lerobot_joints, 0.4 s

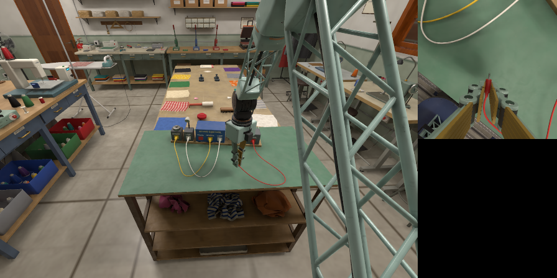R joints -2 37 112 -1 32 -31, 732 21 89, -2 -1 -100, 55 -83 0, 11. Torso joints 156. Base. Camera 67 205 733, 80 -4 -59, -5 -100 0
{"j1.pos": -2.0, "j2.pos": 37.1, "j3.pos": 111.9, "j4.pos": -1.2, "j5.pos": 32.1, "j6.pos": -30.5, "grip.pos": 6, "t1.pos": 155.9, "forward.pos": 0.0, "left.pos": 0.0, "turn_left.pos": 0.0}

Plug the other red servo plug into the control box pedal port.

{"j1.pos": -6.7, "j2.pos": 41.4, "j3.pos": 101.3, "j4.pos": 0.4, "j5.pos": 37.2, "j6.pos": -11.0, "grip.pos": 0, "t1.pos": 156.0, "forward.pos": 0.0, "left.pos": 0.0, "turn_left.pos": 0.0}
